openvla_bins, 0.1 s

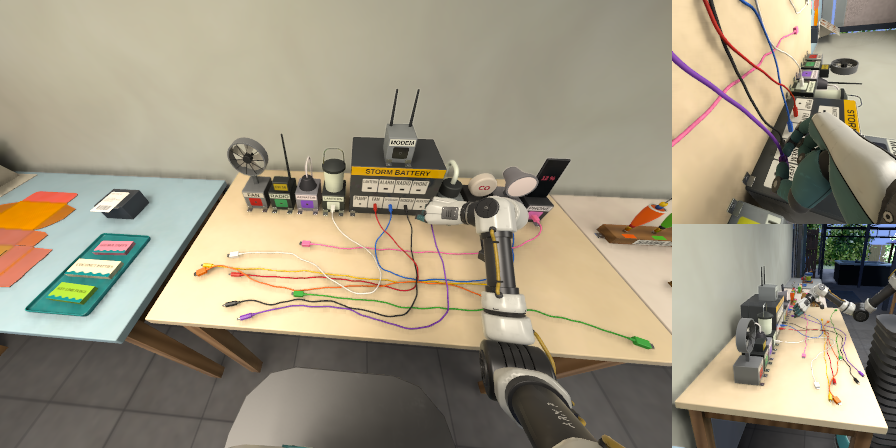R 295 -25 716, 6 -7 100, -100 -6 6, 2, tips 18 34 106, 18 58 108, 6 45 62, -10 43 55, -22 42 50. Base. Camera 583, -1 -68 -74

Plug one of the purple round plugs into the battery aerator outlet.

127 127 137 128 127 127 1 128 127 128 128 129 129 128 128 128 128 128 128 128 128 128 128 128 128
